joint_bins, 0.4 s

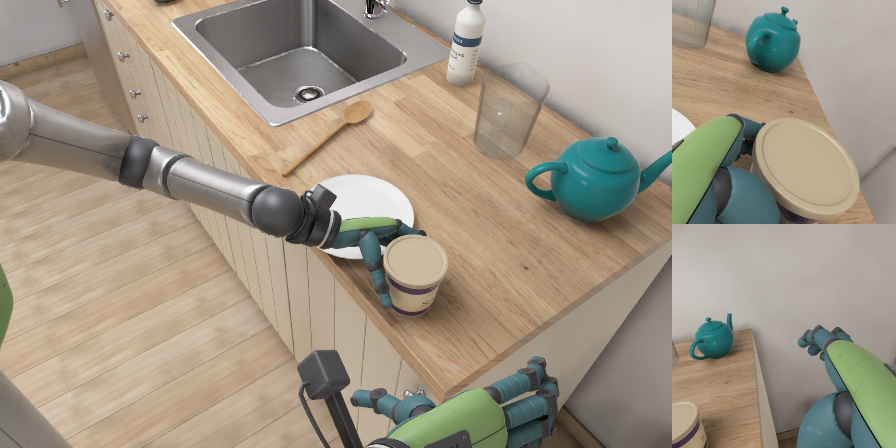R joints 41 22 -15 105 53 -71 43, 616 -91 1138, 12 74 -67, 98 3 21, 96, tips 15 -36 106, 21 129 107, 4 131 108, -13 131 104, -30 124 85. L joints 24 35 -35 108 3 -52 113, 635 159 962, 57 -63 -53, -74 -67 0, 96, tips 15 12 123, 21 -106 124, 4 -106 125, -13 -107 122, -28 -104 102. Camera 498 -331 1630, 3 67 -74, 100 -4 0

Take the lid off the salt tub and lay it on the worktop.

145 119 109 121 113 117 131 255 128 138 137 128 116 137 128 116 138 128 116 138 130 118 138 128 128 128 128 128 128 128 243 128 122 129 128 135 129 128 134 128 128 134 128 128 132 130
